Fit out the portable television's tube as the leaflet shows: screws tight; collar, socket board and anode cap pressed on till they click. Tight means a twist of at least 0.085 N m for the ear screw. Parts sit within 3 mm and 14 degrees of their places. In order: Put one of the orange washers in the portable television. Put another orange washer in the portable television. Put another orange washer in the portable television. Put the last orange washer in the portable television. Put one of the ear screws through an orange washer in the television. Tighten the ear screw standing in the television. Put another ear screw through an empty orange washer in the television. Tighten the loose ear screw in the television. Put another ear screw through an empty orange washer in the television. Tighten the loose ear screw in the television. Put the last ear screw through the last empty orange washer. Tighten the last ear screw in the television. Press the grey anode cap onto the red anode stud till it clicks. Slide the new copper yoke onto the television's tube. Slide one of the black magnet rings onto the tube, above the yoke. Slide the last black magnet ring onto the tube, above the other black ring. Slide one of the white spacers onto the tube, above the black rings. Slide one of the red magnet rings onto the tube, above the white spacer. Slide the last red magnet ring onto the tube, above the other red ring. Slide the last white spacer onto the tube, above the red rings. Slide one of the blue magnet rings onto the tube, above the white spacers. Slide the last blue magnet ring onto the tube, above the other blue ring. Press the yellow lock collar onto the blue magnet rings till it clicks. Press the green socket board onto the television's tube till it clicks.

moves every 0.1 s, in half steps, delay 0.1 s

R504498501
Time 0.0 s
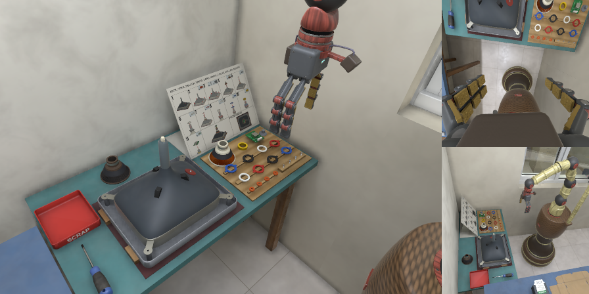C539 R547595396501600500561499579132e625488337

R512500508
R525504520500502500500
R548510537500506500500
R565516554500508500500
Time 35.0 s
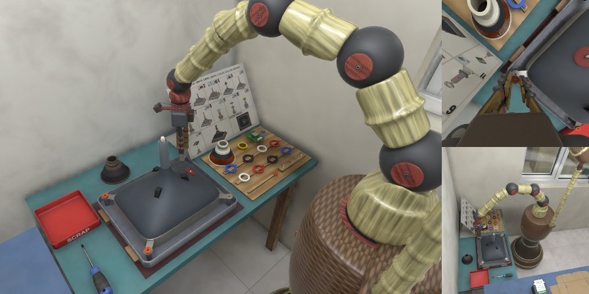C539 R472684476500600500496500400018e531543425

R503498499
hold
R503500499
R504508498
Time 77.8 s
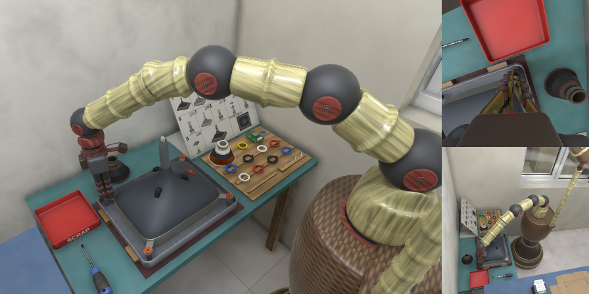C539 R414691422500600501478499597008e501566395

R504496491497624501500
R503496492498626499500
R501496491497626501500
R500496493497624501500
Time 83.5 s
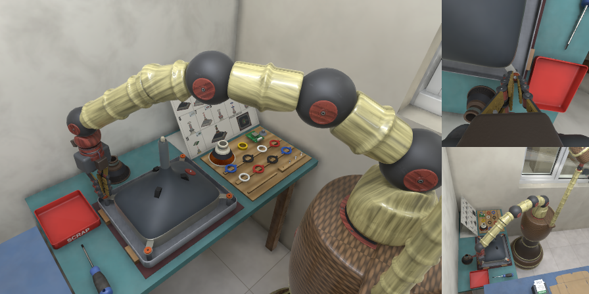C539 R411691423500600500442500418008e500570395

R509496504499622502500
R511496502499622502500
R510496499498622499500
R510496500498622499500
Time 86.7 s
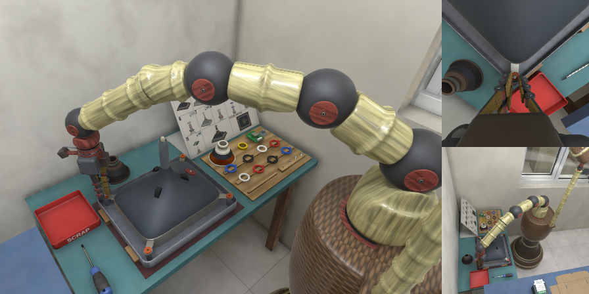C539 R411691422500600500503500400015e500570394

R506476502
R511450505500498500500
R528420519499492502500
R548408532499484502505
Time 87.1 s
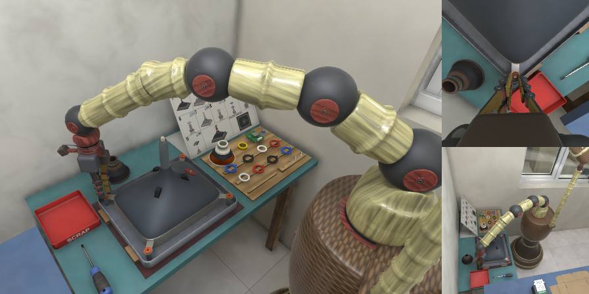C539 R413683423500600500505500400015e502562395

R562404544500480500500
R567410547501478498500
R570416550499478497500
R576424551499476497500
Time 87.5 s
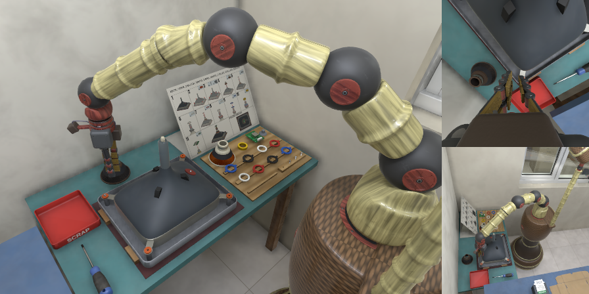C539 R424667431499600500518501402015e513543398

R582434558501474498500
R588446559501470498500
R595466564499468497500
R598482566499468497500
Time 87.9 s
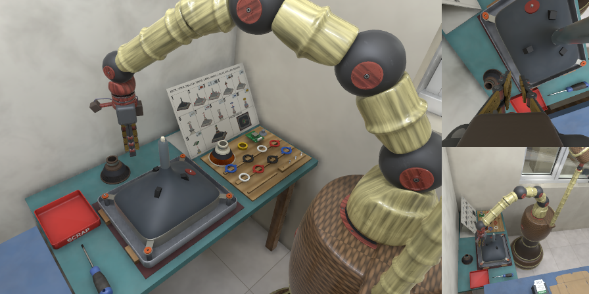C539 R441655442499600500536501407020e525530403

R604496560499468497500
R605498552500468500500
R610500541500468500500
R613502533501468498500
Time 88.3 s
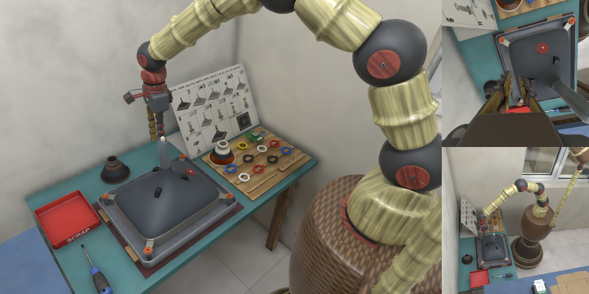C539 R461655454499600500557500418020e536523408

R614510528501468498500
R612518527501468498500
R614524528501468498500
R612526527501468498500
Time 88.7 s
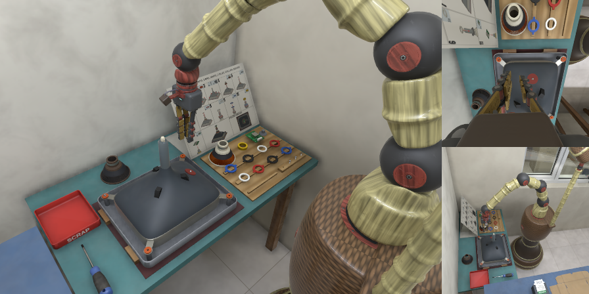C539 R484658460499600500574500433020e547518410

R612526527501470498500
R612526527501470498500
R612526527501468498500
R610528526501468498500
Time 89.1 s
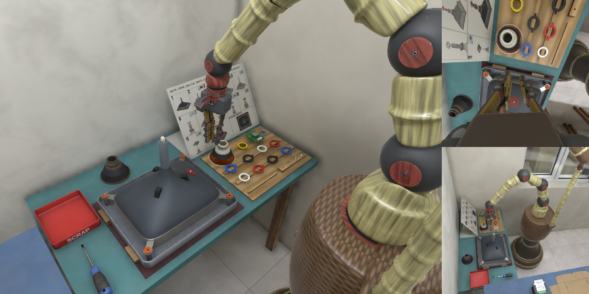C539 R510665466499600500589501453020e557516414

R610528526501468498500
R610526526501470498500
R610526526501470498500
R610526526501468498500
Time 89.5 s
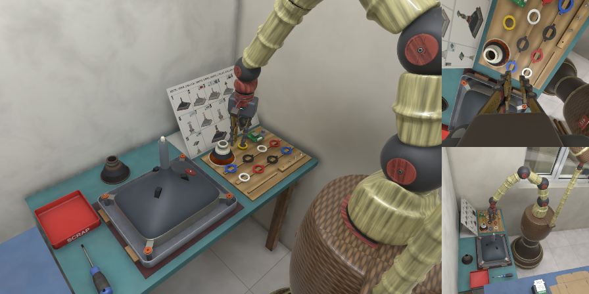C539 R529670471499600500596501471020e566516420

R610526526501468498500
R610526526502470497500
R610528526502470497500
R609528525501468498500
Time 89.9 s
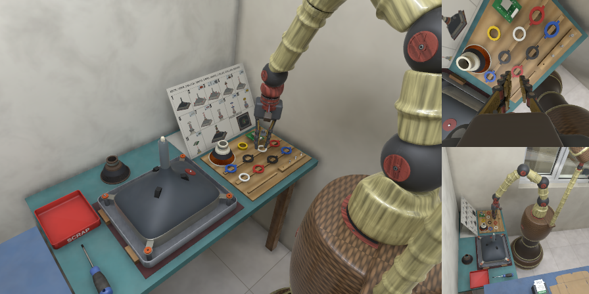C539 R555677477499600500600501496020e576518426

R609528525501468498500
R606528526501470498500
R586536522502476497500
R562542515502482497500
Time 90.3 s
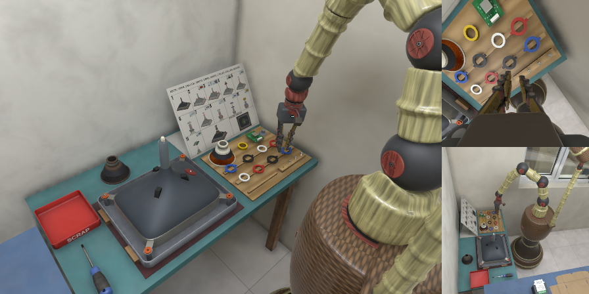C539 R574683481499600499599501515020e587522433

R532540507
R512530501
R499514497
hold
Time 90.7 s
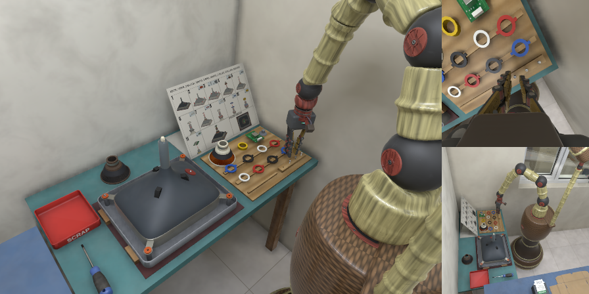C539 R580691483500600500598500521020e588527437

hold
R501496498
hold
hold
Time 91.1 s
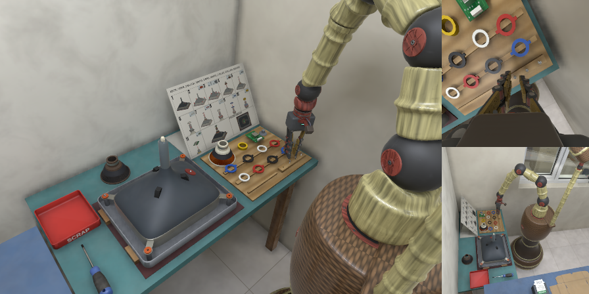C539 R580691483500600500598500521020e588527437

R498498499
R497498498
hold
hold
hold
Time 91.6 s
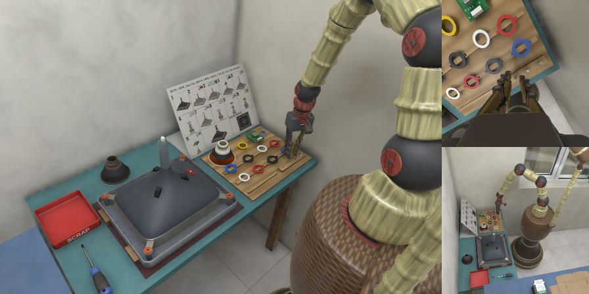C539 R579691483500600500598500521020e588527438

R502516497
R503534495
R502538494
R501524498
R499510497
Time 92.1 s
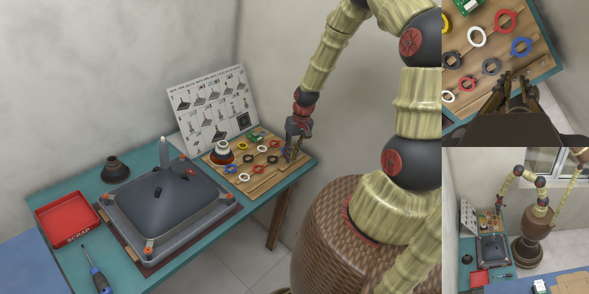C539 R580697483500600500598500521020e587532441

R501502496
hold
R501496498500498500480
R501498498
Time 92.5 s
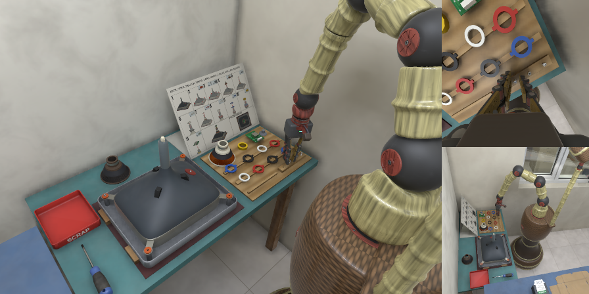C539 R580699482500600500598500521020e587533441

hold
hold
hold
hold
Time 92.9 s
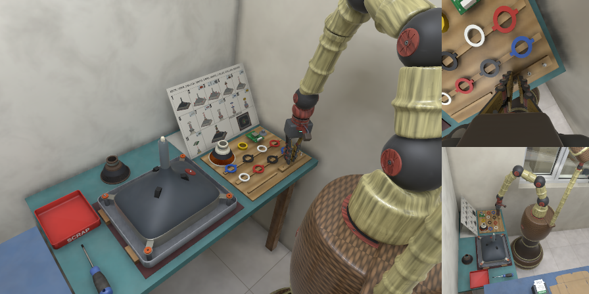C539 R580699482500600500598500522009e587533441

hold
hold
hold
hold
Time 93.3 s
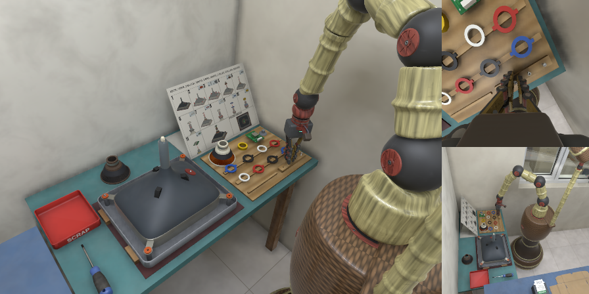C539 R580699482500600500598500522008e587533441

R499484497
R499470497
R494452494500498500500
R487444487500492500500
R462446463500478500500
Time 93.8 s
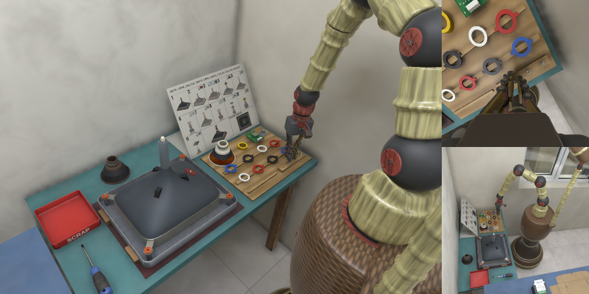C539 R579692482500600500597500523008e587527437

R435456439500462500500
R417470422500452500500
R412480419499450502500
R413486417499448502500
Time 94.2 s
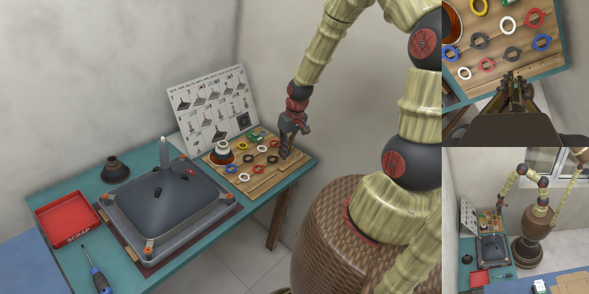C539 R566685470501600501588499548008e578520426

R413486417499448502500
R413486417499448502500
R412486416499448502500
R412486416497448501500
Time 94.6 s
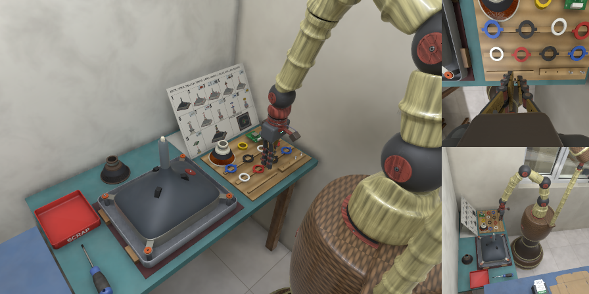C539 R546682451501600501561499579008e568516416

R411486418497448501500
R412486419498448503500
R413486417498448503500
R413486417498448503500
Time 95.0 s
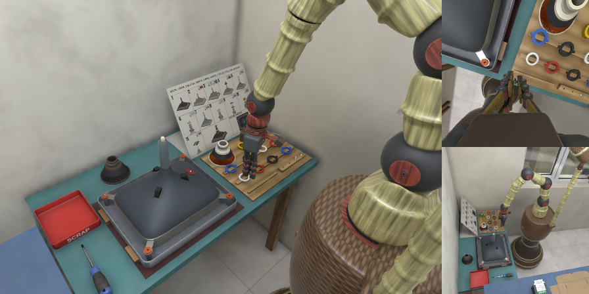C539 R530680437501600501533499594008e559514405

R412486419497448501500
R412486419497448501500
R412486419499448502500
R413488417498448503500
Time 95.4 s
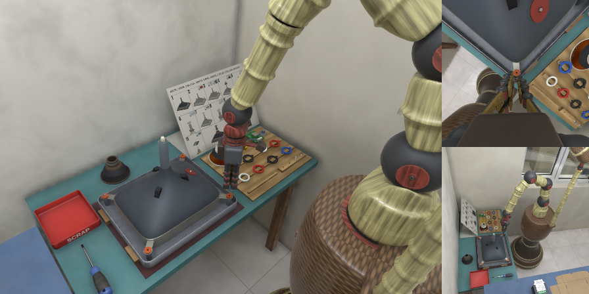C539 R512677421501600501497499600008e550514394

R413490417496448502500
R412492419497448501500
R412494419499448502500
R412494419499448502500
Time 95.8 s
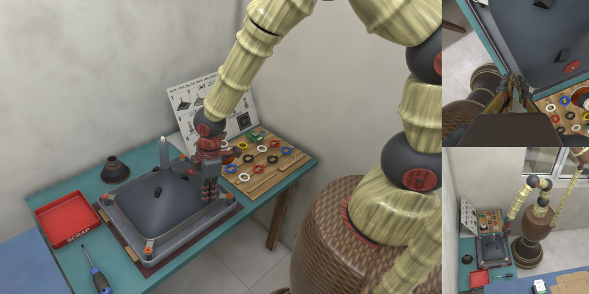C539 R494676404501600501461499592008e541516384

R412492419498448503500
R412494419497448501500
R414494420497448501500
R411494421499448502500
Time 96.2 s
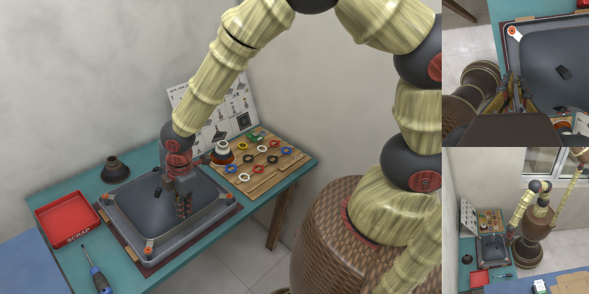C539 R473675386501600501427500569008e533520375

R416498421498450503500
R429510433498458503500
R449524451499468502500
R472528474499480502500
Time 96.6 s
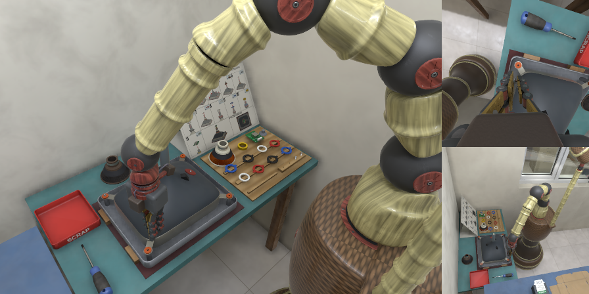C539 R458678372501600501410500544008e524526368

R491526492
R502514501
hold
hold
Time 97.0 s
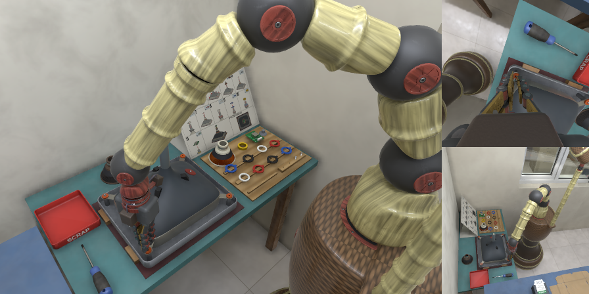C539 R457682371500600500409500541008e522529367

R503498499
hold
hold
hold
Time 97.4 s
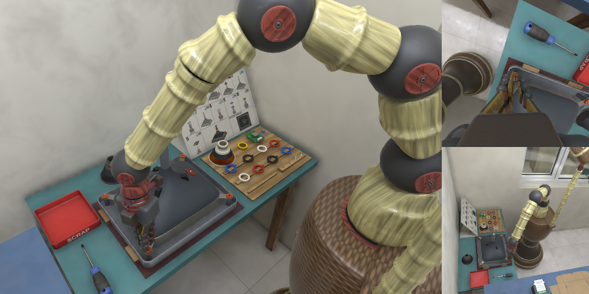C539 R457682371500600500409500541008e522529367

R503496502
hold
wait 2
R502504501
R500512500
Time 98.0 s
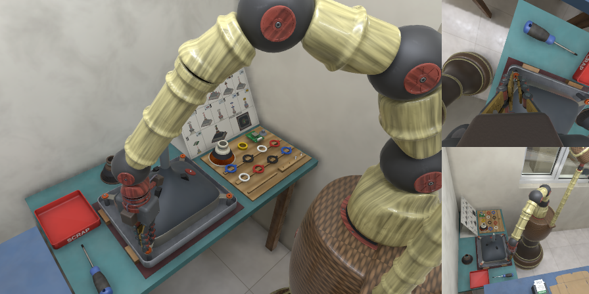C539 R457682371500600500409500541008e522530368

R500516500
R500514500
R502510501
R503510502
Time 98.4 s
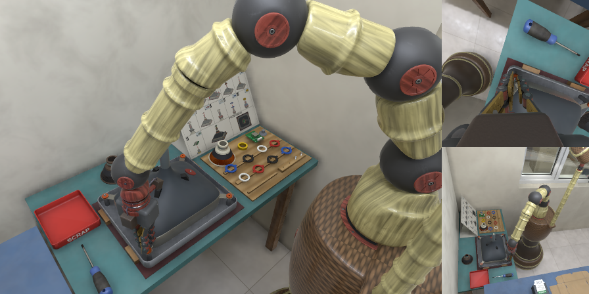C539 R456686371500600500409500541008e520532368

R504510501
R504512501
R503506499
hold
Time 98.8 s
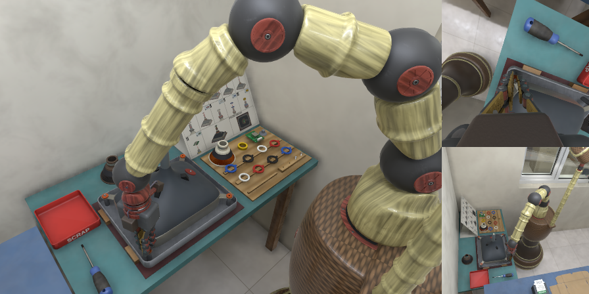C539 R456689371500600500409500541008e519534368

hold
hold
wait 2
R503502499
R504504498
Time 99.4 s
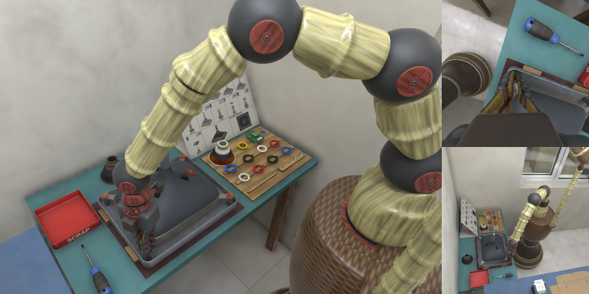C539 R456689371500600500409500541008e519534368

R504506498
R502506497
hold
R502502497499508502500
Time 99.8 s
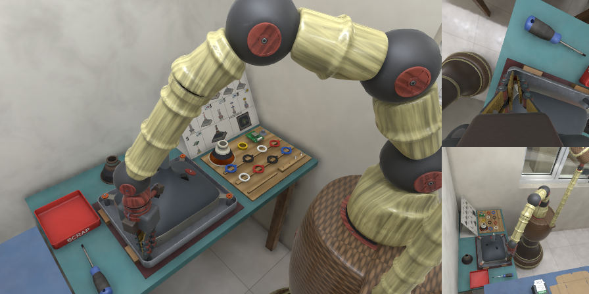C539 R457690371500600501409500541008e518535367

R501502498497546501500
R499502502497588501500
R498502503498612499500
R498502503498616499500
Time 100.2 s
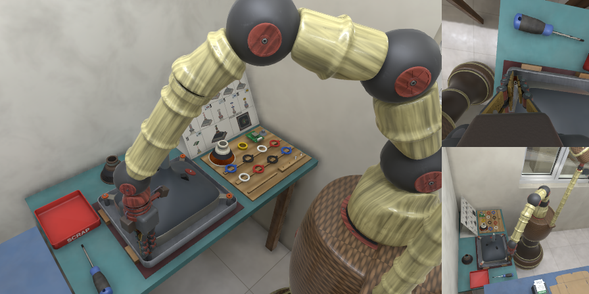C539 R456690372500600500432500573008e518535368

R499502504499616502500
R501502506499618502500
R502502504499618502500
R504502505499618502500
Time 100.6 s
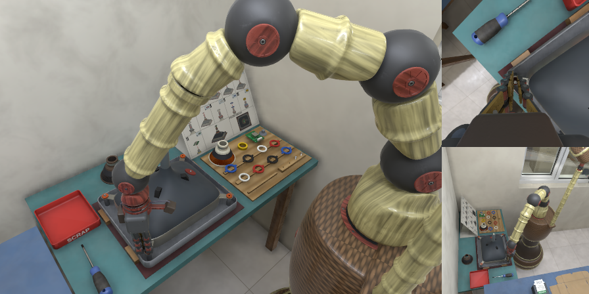C539 R456690373500600500507500600008e518536369

R505502503499618502500
R507502504499618502500
R508502503499618502500
R508502503497618501500
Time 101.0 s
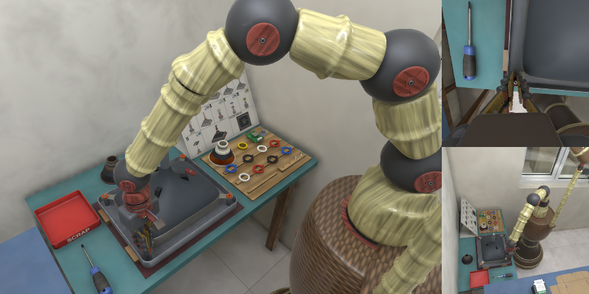C539 R456690374500600500578500562008e518535369

R509502501497616501500
R508502498500616500500
R508502498500618500500
R509502497500618500500
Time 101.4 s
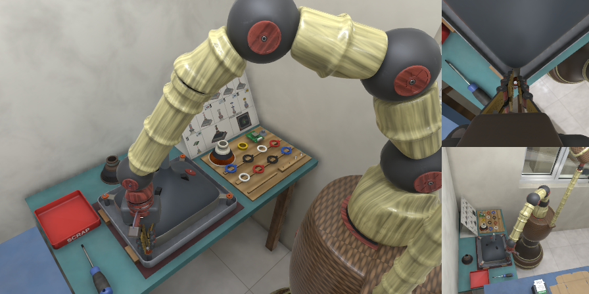C539 R457690374500600500599500485008e519535369

R508502496499618502500
R508502496500616500500
R507502493497616501500
R506502494498610499510
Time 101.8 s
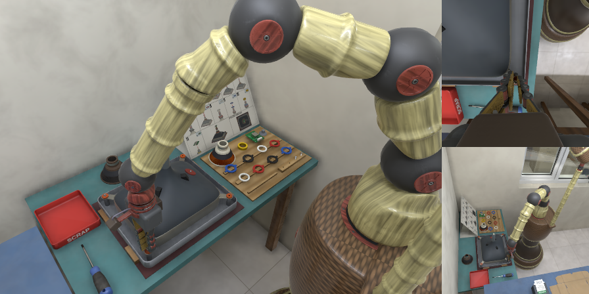C539 R459690374500600501556501417008e519534369

R503502495498572499507
R504502498500530500500
hold
hold
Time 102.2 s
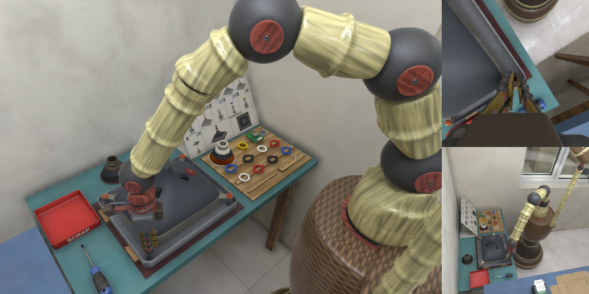C539 R459690373500600500517500402008e519534369

hold
R502496501500492500500
R499496502500452500500
R498496503500406500500
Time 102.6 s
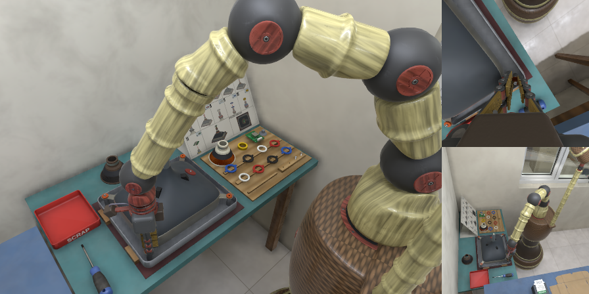C539 R459691373500600500522500402015e519535369

R498496503500380500500
R498496503500374500500
R496496502500376500500
R497496501502376501500
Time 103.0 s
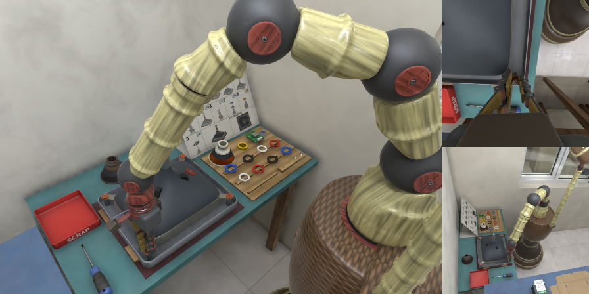C539 R458691374500600500587500451015e518535369

R497496498502376501500
R498496496500374500500
R499496497500374500500
R501496498500376500500
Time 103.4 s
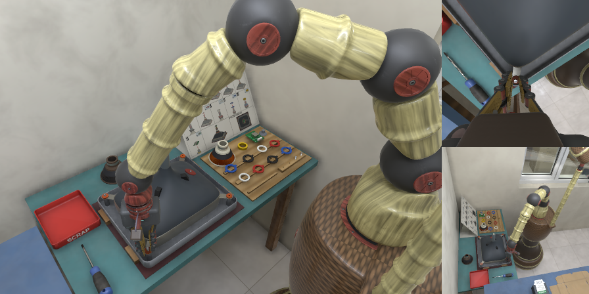C539 R457691373500600500593500536015e518535369

R504496498500376500500
R504496498500376500500
R504496498500374500500
R504496498502374501500
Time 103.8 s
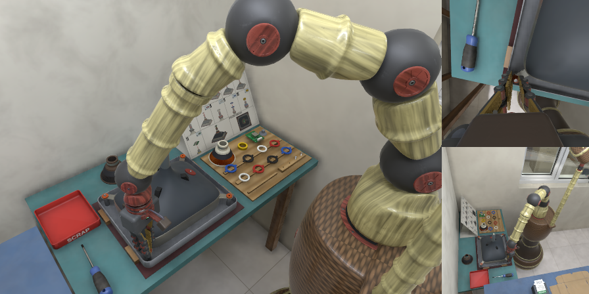C539 R457691373500600500531500595015e518535369

R504496501502376501500
R506496502500376500500
R505496503500376500500
R502496504500376500500
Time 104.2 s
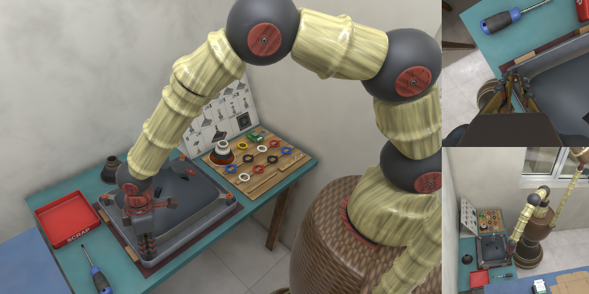C539 R458691373500600500446500584015e519535369

R502498504502374501500
R501496503502374501500
R501496503500376500500
R498496503500376500500
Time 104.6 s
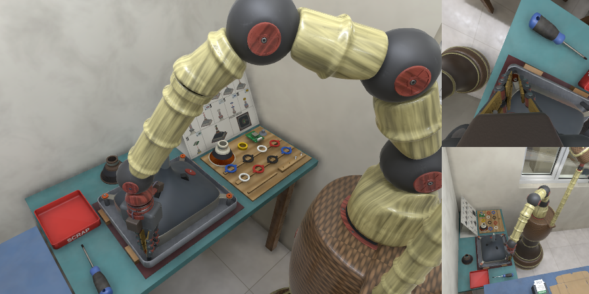C539 R457691373500600500401500511015e518535369

R496498502500376500500
R496496499502374501500
R497494498502374501500
R498492496500384500485
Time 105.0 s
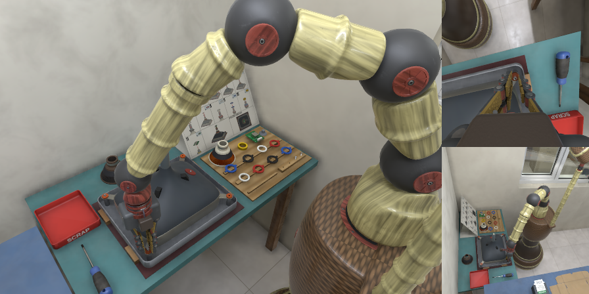C539 R456691374500600500428500430015e518535369

R499494497500426500500
R503496499499470502500
hold
hold
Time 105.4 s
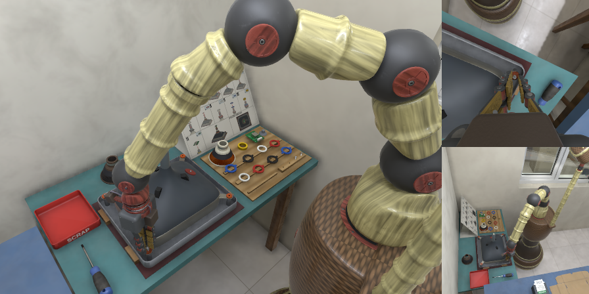C539 R456690373500600500466500406009e518535369

R503496499500500500500
hold
hold
hold
